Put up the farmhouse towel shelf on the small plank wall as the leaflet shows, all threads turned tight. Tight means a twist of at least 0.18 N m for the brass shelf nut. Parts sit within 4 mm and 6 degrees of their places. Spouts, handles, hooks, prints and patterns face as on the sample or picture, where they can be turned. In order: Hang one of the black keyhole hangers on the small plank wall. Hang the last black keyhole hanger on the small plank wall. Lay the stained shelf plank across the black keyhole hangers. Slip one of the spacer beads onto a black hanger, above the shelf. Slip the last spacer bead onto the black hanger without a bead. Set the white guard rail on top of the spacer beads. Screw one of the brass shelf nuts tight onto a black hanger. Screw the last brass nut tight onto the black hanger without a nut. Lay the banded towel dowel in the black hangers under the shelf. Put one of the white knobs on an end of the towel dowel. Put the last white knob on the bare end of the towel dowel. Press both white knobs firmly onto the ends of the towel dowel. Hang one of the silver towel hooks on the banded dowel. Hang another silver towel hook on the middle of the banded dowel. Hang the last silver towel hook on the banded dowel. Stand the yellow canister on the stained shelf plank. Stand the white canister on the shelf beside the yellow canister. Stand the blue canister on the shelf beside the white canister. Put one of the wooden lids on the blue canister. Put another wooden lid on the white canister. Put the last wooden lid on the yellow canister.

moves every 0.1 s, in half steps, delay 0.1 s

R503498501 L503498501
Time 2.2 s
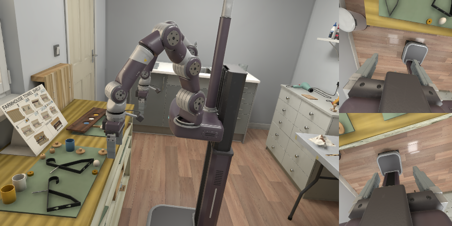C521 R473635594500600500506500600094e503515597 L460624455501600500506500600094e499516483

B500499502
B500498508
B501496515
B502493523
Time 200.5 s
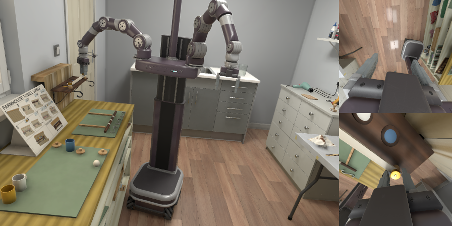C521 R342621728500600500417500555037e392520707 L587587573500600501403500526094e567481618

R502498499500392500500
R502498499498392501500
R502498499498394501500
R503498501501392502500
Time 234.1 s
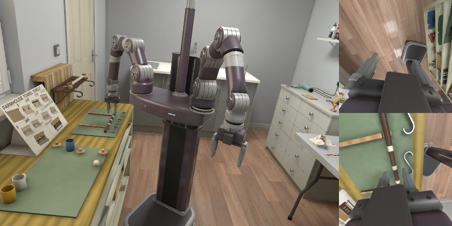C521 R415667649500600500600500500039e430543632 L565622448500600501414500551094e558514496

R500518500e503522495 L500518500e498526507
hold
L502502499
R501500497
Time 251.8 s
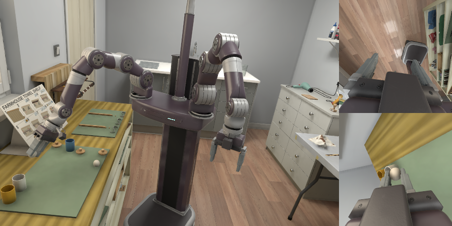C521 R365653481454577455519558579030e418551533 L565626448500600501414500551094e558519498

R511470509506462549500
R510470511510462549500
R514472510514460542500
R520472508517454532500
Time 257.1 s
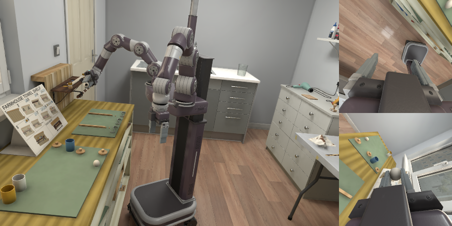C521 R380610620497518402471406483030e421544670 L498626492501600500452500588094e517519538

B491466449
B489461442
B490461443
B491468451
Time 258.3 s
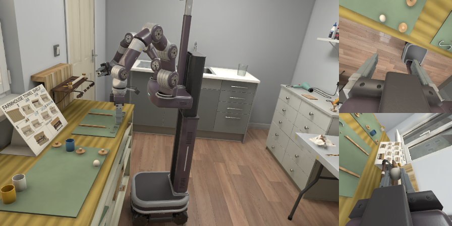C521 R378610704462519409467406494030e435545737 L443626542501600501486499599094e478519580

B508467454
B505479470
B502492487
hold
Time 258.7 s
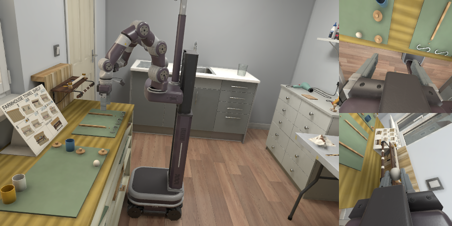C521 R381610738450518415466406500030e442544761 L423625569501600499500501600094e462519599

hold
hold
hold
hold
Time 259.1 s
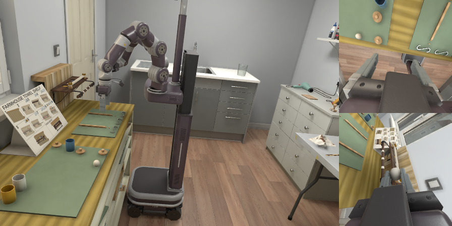C521 R381610737450519416466406499030e442544761 L423626567501600500500500600094e462519599

hold
hold
L503500495500502500460
L503506491498506501460
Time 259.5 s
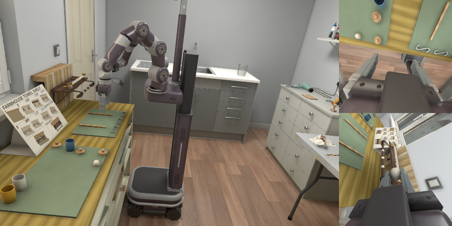C521 R381610738450518416466406500030e442544762 L423626568501600500500500600094e462519600

L503514482494512502469
L503526465490526501500
L504538448485540501500
L503550434480550498500
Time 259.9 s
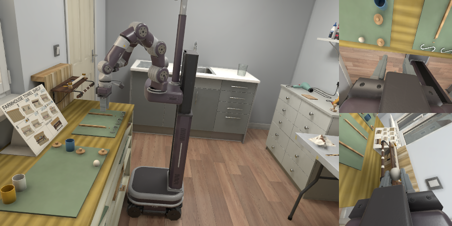C521 R381610738450518416466406500030e442544761 L423629564500600496512504599045e460521597

L505558425478556497500
L506558422477558495500
L506556424476558491500
L506558424475558487500
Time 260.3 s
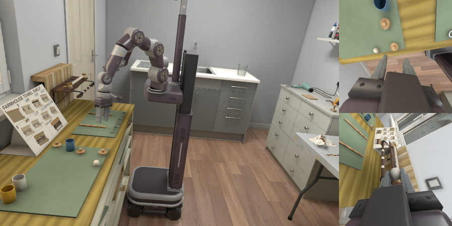C521 R381610737450518416466406500030e442544761 L424642549498598483550516585045e456529589

L505558425476558485500
L505556425475558483500
L505554427475556481500
L505554427475554477500
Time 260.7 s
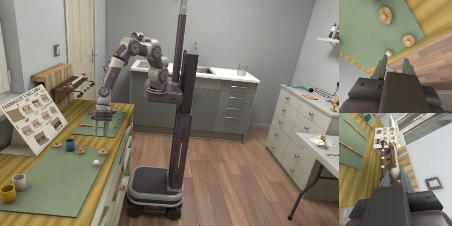C521 R381610737450518416466406500030e442544761 L425655533498595468583519552045e453542581

L505552427477552474500
L505546433479548475500
L505538444482540478500
L504526463486528484500
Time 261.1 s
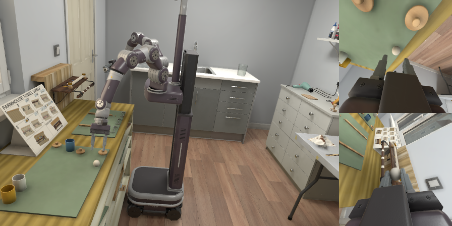C521 R381610737450518416466406500030e442544761 L426667517500589454599508514045e452558575

L503514476491516490500
L501504489494508496500
hold
hold
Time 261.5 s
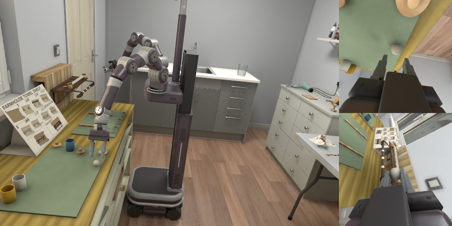C521 R381610737450518416466406500030e442544761 L426671512500586448600499499045e451565573

hold
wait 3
L504496501
hold
hold
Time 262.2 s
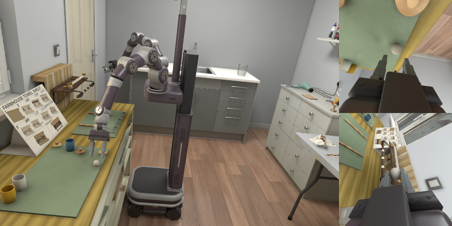C521 R381610737450518416466406500030e442544761 L426671511500585448600499499045e452564573

hold
L501510502
L499522503
L499534503
L500536500499500503500
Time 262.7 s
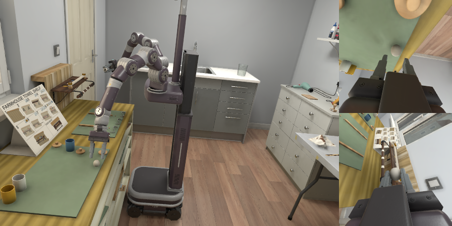C521 R381610737450518416466406500030e442544761 L426674512500585448600499499045e451567573

L501530502
L501518502
L501508502
L503504501
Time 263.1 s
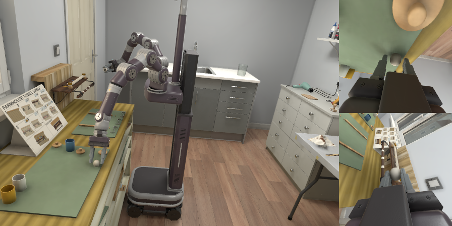C521 R381610737450518416466406500030e442544761 L426680512499585448600500499045e451573573

hold
hold
hold
L500498500500500500460
R500500500 L500498500500500500460
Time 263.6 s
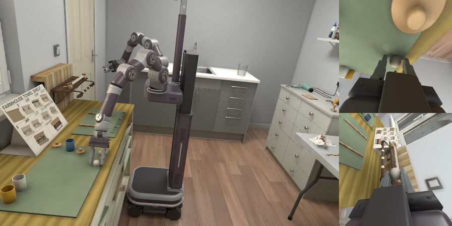C521 R381610737450518416466406500030e442544761 L426681512499585448600500499045e451574573

R499502498 L502498499500500500464
R498504501
R499506503
R497508503 L503496501
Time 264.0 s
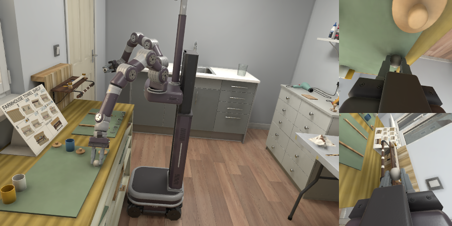C521 R380611737450518416466406500030e441545762 L426681512499585448600500499030e451574573

R496510501 L503486501
R494510502 L501472504
R492512503 L501454516502502506500
R493516504 L498438532506504511500
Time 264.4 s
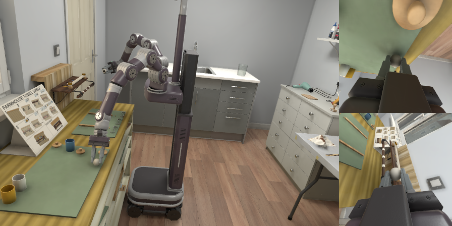C521 R379613737450518415466406500030e440547762 L426678512499585448600500499029e451571573

R491518505 L499430561513506519500
R489518506 L497432585517508526500
R489520506 L492438597520510529500
R489522504 L485446600523512530500
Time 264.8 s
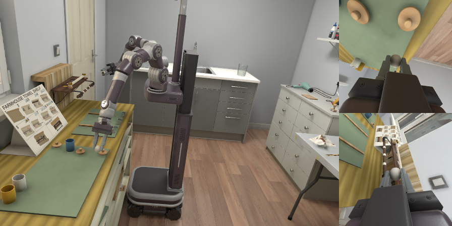C521 R376617738450518415466406500030e438552763 L425664524485588454599514495029e458556582

R486524503 L473454604523514530500
R484526503 L463460605523516532500
R484526503 L455468606525520532500
R484526503 L449474607525522532500
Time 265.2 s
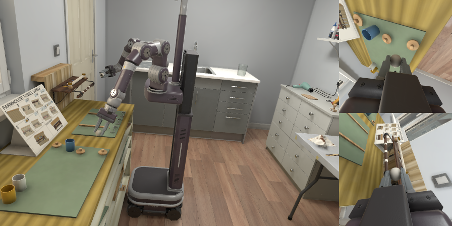C521 R373623739450518415466406500030e435558764 L419653546461587470592537490029e468546594

R484526503 L441482608525524532500
R487526504 L433486609527528529500
R487524504 L430488607528530529500
R486522503 L433490609528530529500
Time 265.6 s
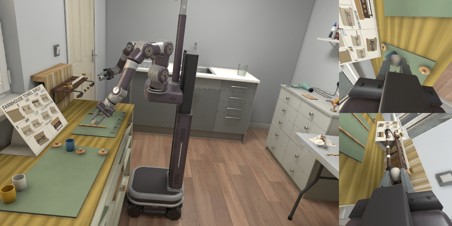C521 R369629740450518415466406500030e433565764 L406649570440580494579559483029e469545601

R488520502 L435488610530532526500
R490520501 L435486610530534526500
R490518501 L437486609531534523500
R492514503 L439486609533536523500
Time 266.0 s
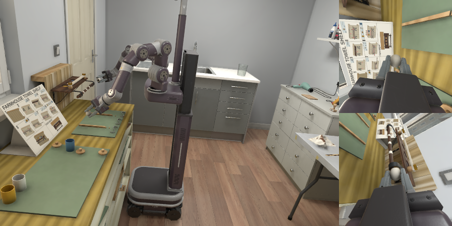C521 R366634741450518415466406500030e431571765 L391647593428565525562576481029e462550601

R494512502 L440486611534538520500
R494512500 L442486610533538518500
R494510500 L443484607535536516500
R496508501 L445484607535538516500
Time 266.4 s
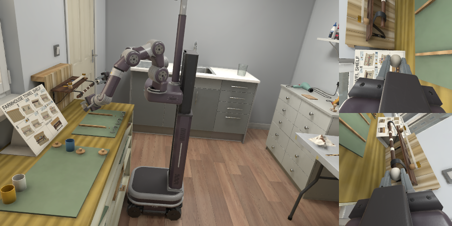C521 R364637741450518416466406500030e430575765 L377644617432545557546588487029e450560601

R498504501 L453486594532534513500
R498504501 L462488576527528510500
L473492553519520506500
R502500499 L485494532511512503500
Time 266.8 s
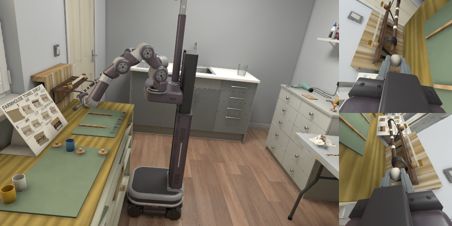C521 R363639741450518416466406500030e430577765 L366642637446524581536593497029e437573604

L496496514505506503500
L501498504
hold
hold
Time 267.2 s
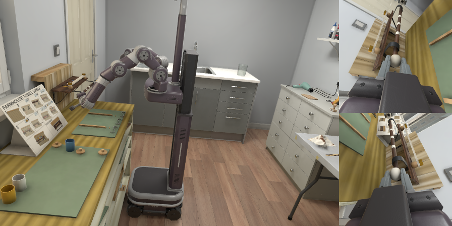C521 R363640742450518416466406500030e430578765 L364641642451518585535594500029e434576605

R499498498 L498498501
R495500497 L494500500
R487502494500498500500 L488502502
R483504493 L483504506
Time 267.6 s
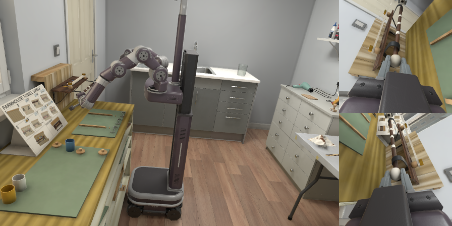C521 R362640741450518415466406500030e429579764 L363642642451518585535594500029e434577605

R481506494 L479504507
R481506494 L481506506502500499500
R485502494 L487504504
R492500496 L492500501
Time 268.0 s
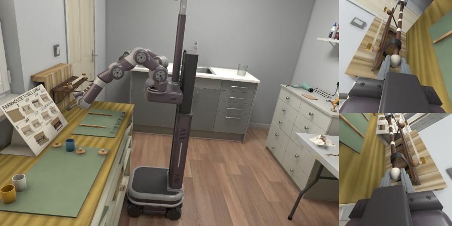C521 R357641740451518415466406499030e428583763 L358643644451518586535594500029e431580606

L497498499
hold
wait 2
R501498497
R501498496 L503498501
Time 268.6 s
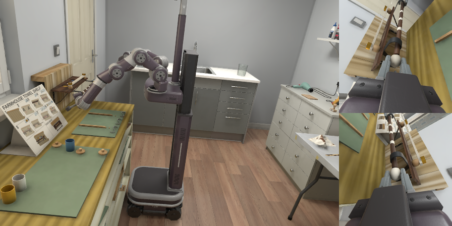C521 R356642740450518415466406500030e427584762 L357643644451518585535594500029e431581606

R502498493 L501498504
R501496491 L502498506
R503496491 L503498508
R503498491 L503498508
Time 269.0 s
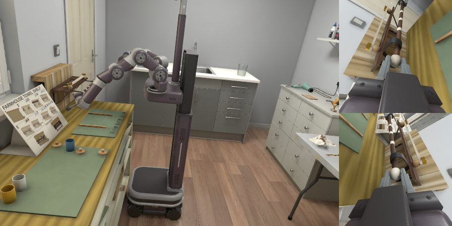C521 R356641739450518415466406500030e427583762 L357643645451518585535594500029e431581607

R503498489 L503498508
R502498487 L504498511
R502498487 L504498511
R502498487 L504498511
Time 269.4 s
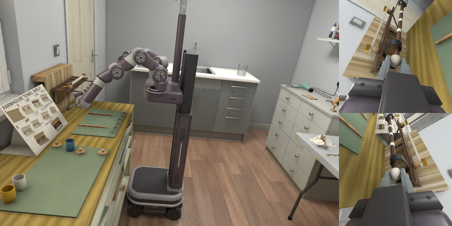C521 R356641737450518415466406500030e427582761 L357643646451518585535594500029e431581608

R502498487 L503498514
R502498487 L503498514
R502498487 L502498512
hold
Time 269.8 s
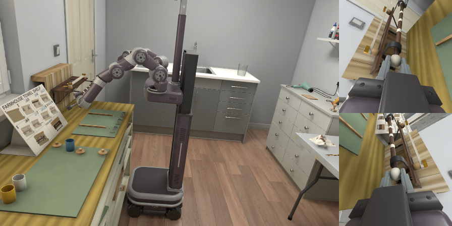C521 R356641736450518415466406500030e426581760 L357643648451518585535594500029e431580609

hold
hold
R501500491500500500513 L502498506500502500513
hold
hold
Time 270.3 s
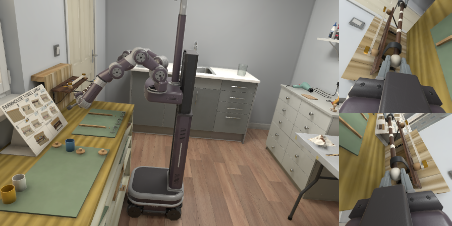C521 R356641735450518416466406500030e426581760 L357643649451518585535594500041e430580609

hold
R503496508 L503496491500498500500
R502496520 L501496478
R500496525504510501500 L499498473496490499500
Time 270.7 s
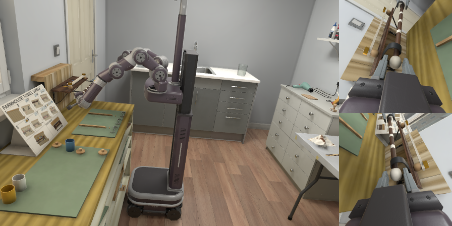C521 R356642735450518415466406500043e426581760 L357643648451518585535594500042e431580609

R497498522512526498500 L496500476489474499500
R497498516516538497500 L496500482484460497500
R497500511520546498500 L496500489482452496500
R495502510522552495500 L496502489480450496500
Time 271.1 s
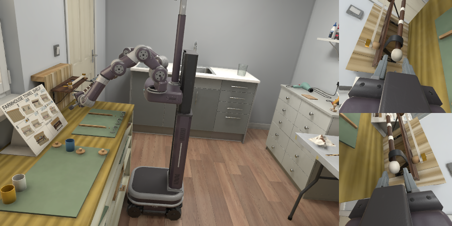C521 R355642740436524427465406499043e428573760 L356643643437525573536593500042e435574610

R495502510523554494500 L496502489477448495500
R497500509523552494500 L498502488477446495500
R497500511522552495500 L500502487477446495500
R499500511520548496500 L502502487480452496500
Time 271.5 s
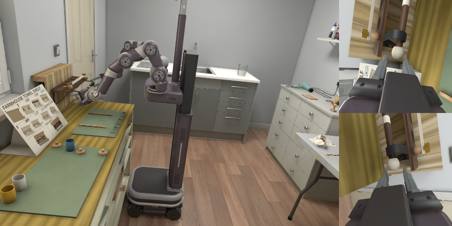C521 R354642743415536462462408498043e430559752 L355644641415536539539592499042e443565621

R501500510518542496500 L503500489484458495500
R500498506514532497500 L501498491486466496500
R499496504508520499500 L503498495491478499500
R501496502504512501500 L501498497496488499500
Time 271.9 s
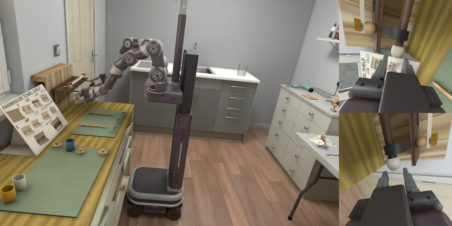C521 R354643745409542494458409499043e430554741 L355645638410543506543590500042e448563630

hold
hold
hold
R500498500500500500465 L502498499500500500465
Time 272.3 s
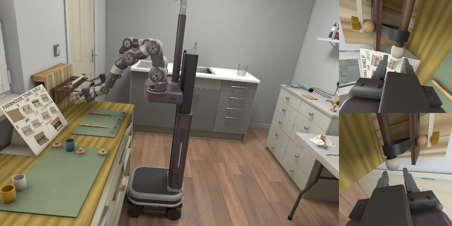C521 R354643745409542500458409500043e430554739 L355645638410543500543590500042e448563631

hold
hold
hold
hold
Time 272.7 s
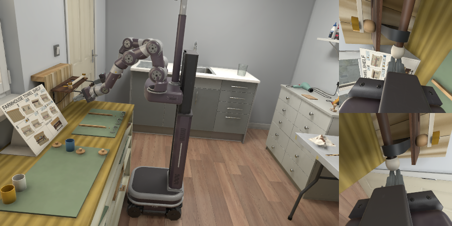C521 R354643745409542500458409500005e430554739 L355645638410543500543590500005e448563631

R503498497
R503498495e501502497 L501496502e491496503
R502498493e500502494 L502496506e489494506
R501496491e501502496 L503498508e490496508
R502498487e503500495 L501498510e490496508
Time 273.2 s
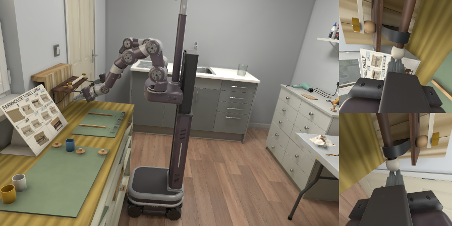C521 R354643744409542500458409500005e430554738 L355644639410543500543590500005e447562632

R502498487e502502493 L501498510e490496508
R501498483e502502493 L503498514e490498509
R500498481e501502491 L504498518e493498511
R501498478 L502498518
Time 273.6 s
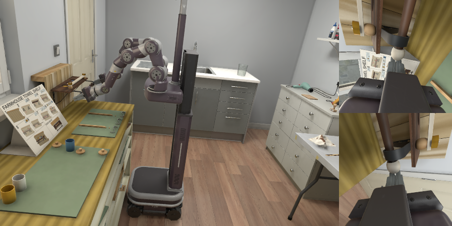C521 R354643743409542500458409500005e431554736 L355644640410543500543590500005e445561633

R501498478 L502498518
R501498478500498500500 L502498518
R503500476 L502498520
R502500474 L501498523
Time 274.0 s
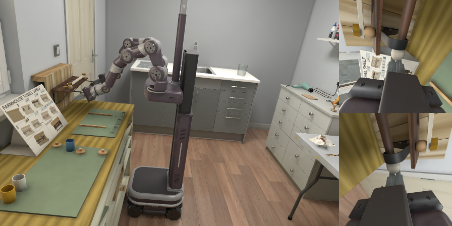C521 R354642742409541502459409500005e431554735 L355644642410543498543590501005e444561634

R502500474
hold
hold
R503500495 L501498502500508500500
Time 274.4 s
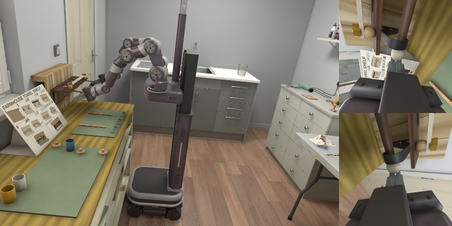C521 R354642742409541503459409501005e431554734 L355644641410543497543590501005e444561635

R506498513 L505496484
R526486521 L525488475
R546478517 L546478480
R545476508 L547476489501500502500
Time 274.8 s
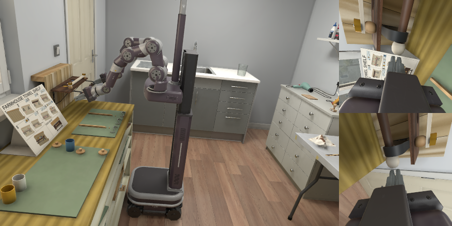C521 R357641745409542500458409500005e432553737 L358643638410543501543590499005e446559632

R533484504 L534484495
R515492501 L514492497
hold
hold
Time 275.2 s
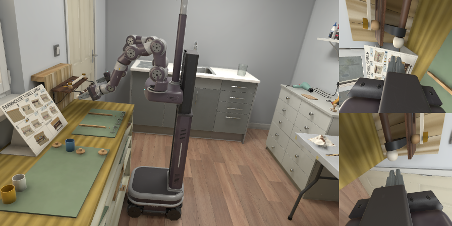C521 R363638746409542500458409500005e436549739 L364640638410543501543590500005e451555631

hold
hold
hold
R504498499 L504498499
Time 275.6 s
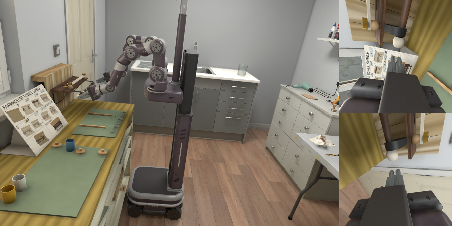C521 R363638746409542500458409500005e436549739 L364640638410543500543590500005e451555631

hold
hold
L515504493500500494509
L530512488499498485500
L554526480501494472500
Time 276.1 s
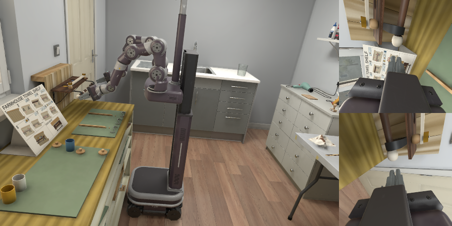C521 R363638746409542500458409500005e436549739 L366641637411546500546589500014e451554631

L577542472503492459500
L597554463504490448500
L611560459506488441500
L617560459507484439500
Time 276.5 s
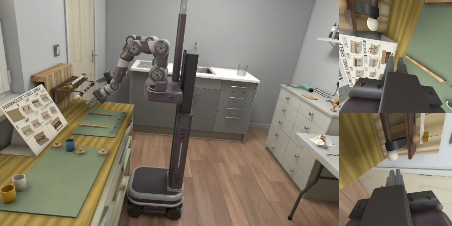C521 R363638746409542500458409500005e436549739 L384651630431572496572570505014e455548629

L617558459507482439500
L616558463511480439500
L615554466514478441500
L605546467510478448500
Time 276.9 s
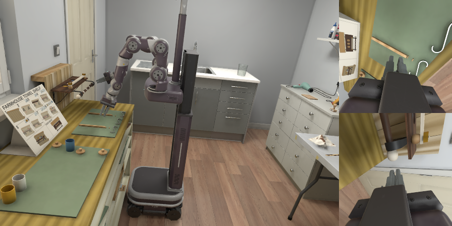C521 R363638746409542500458409500005e436549739 L409663622469595496593531521014e452543625

L590540468508480455500
L564528477506486466500
L540516487504490480500
L522508495
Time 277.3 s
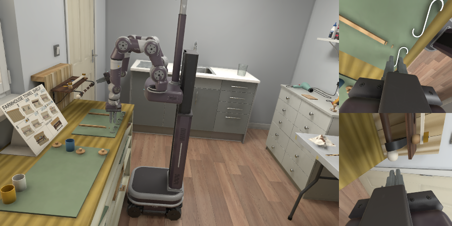C521 R363638746409542500458409500005e436549739 L425670617498600500594502534014e438543618

hold
hold
hold
hold
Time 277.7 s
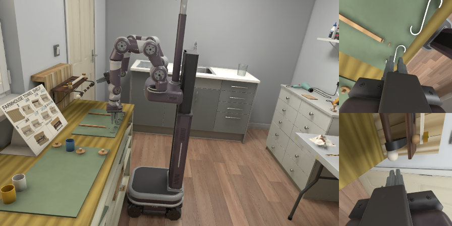C521 R363638746409542500458409500005e436549739 L427671616500600500594500535014e436544617

hold
L502500499
L499500498
L499500498
